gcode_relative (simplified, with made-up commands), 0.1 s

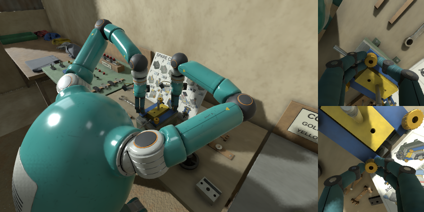R 431 -55 961, 1 0 -100, 75 67 0, 16, tips 0 -18 146, 12 15 147, -12 15 147. L 299 47 962, 0 0 -100, 79 62 0, 18, tips 0 19 146, 12 -16 147, -12 -15 146. Base. Camera -96 -437 1453, 58 54 -61, 69 -72 2

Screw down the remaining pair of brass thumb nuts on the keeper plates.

T1 G91 G1 X-0.2 Y-0.4 Z0.6 A-0.1 B0.1 C-11.9 S0.3
T2 G91 G1 X-0.3 Y0.3 Z0.9 A0.1 B0.0 C-11.3 S0.4
T2 M100 (thumb) 0.0 -3.5 -2.2
T2 M100 (index) 0.0 3.4 -1.3
T2 M100 (middle) 0.0 3.1 -1.3
